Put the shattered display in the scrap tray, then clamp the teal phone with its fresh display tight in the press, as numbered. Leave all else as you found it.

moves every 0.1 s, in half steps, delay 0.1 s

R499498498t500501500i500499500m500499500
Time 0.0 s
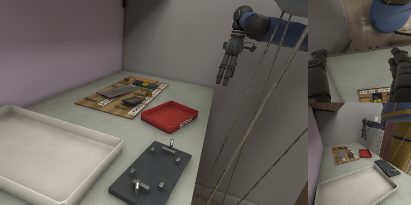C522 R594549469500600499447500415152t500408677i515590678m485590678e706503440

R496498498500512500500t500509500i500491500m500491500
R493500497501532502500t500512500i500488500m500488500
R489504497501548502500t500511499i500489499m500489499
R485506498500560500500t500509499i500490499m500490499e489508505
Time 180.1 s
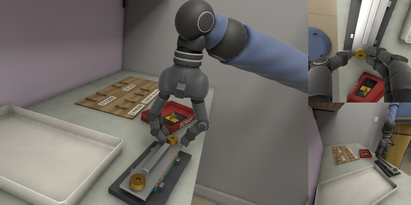C522 R524563353500600500404500529032t500471677i515527678m485526678e644528391

hold
Rt500506500i500496501m500495500
hold
Rt500506500i500495500m500495500
Rt500506500i500494500m500494500
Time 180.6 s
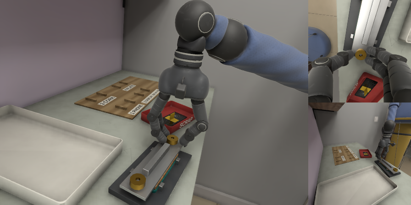C522 R524563353500600500404500529026t500475677i515524679m485523678e644528391

Rt500506500i500494500m500495500
Rt500502499i500499499m500499499
Rt500511496i500492497m500492497
Rt500520491i500485494m500485494
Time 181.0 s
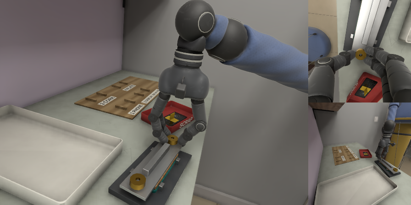C522 R524563353500600500404500529020t500478677i515521679m485521679e644528391

Rt500527486i500479491m500479491
hold
R501496497500512500500t500527487i500480492m500479492
R501496497500530500500t500526488
R501496497500538500500
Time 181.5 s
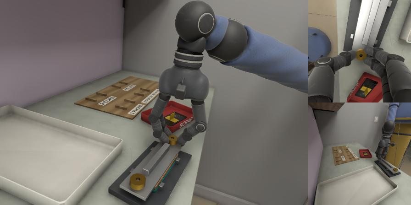C522 R524563353500600500405500531016t500481676i515519677m485519678e644528392

R501496497500530500500m500478491
R502496499500522500500
R502496499500518500500
R502498499500496500500
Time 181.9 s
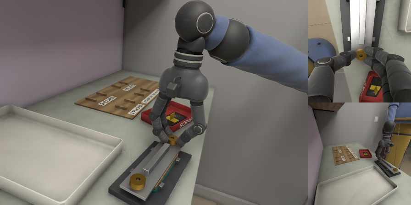C522 R524563353500600500414500550016t500480676i515519677m485520678e643528394

hold
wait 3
R502496499t500519492i500487495m500484494
R502492499t500506498i500496499m500495499
R502480499t500499500i500501500m500501500
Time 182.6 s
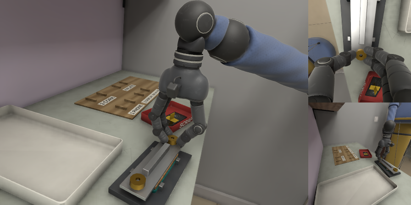C522 R524563353500600500412500548017t500480676i515519677m485520678e643528393

R502462499t500498500i500502500m500502500
R495438510t500497499i500503499m500503499
R488432526t500493500i500506500m500506500
R469446554m500505500
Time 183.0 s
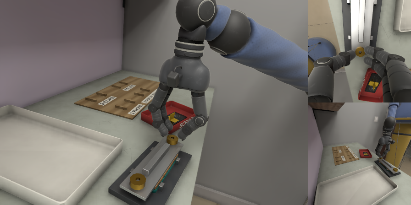C522 R523556354500600500413500549021t500478677i515521678m485522678e641527393

R452462576
R450474579t500498500i500502500
R459482567
R472486547
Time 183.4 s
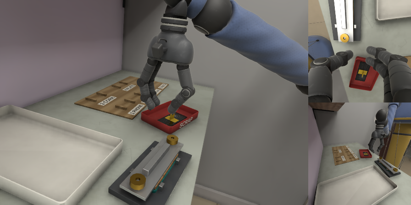C522 R514547368501600500413501549032t500472677i515526678m485527678e633524396

R484488531
R493492516
hold
hold
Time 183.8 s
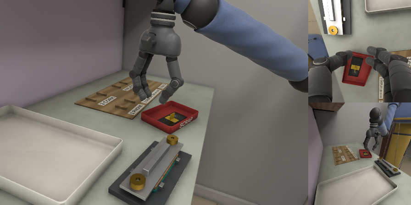C522 R509545376501600500413501549033t500471677i515527678m485527678e630522398

hold
hold
hold
hold
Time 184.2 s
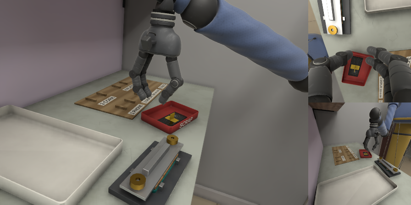C522 R509546376501600500413500549033t500471677i515527678m485527678e630522398

hold
hold
hold
hold
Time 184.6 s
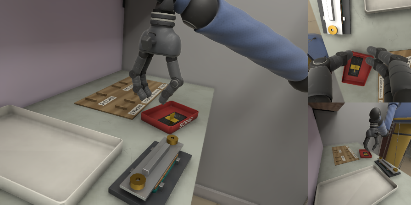C522 R509546376501600500413500549033t500471677i515527678m485527678e630522398

done
